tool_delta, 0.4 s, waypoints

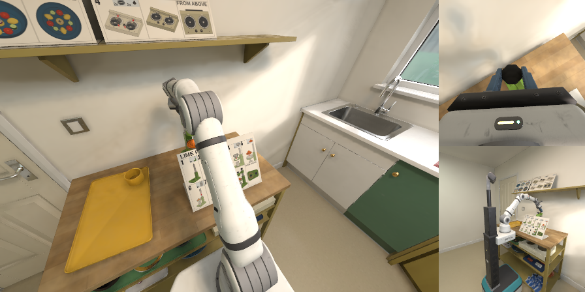R -208 406 810, 0 82 58, 100 0 1, 41. Base. Camera 726, 0 63 78, 100 0 0

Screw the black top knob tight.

R497499502454500567496 B500500500
